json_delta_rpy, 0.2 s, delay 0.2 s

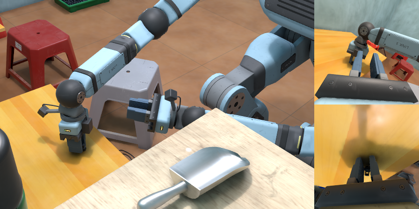R 765 -275 16, 3 11 -99, -82 -56 -9, 17. L 650 -170 158, 63 -77 8, -77 -61 17, 22. Camera 1239 481 861, -57 -54 -62, -72 69 6

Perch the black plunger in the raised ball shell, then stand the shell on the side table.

{"right": {"grip": 0.29}}
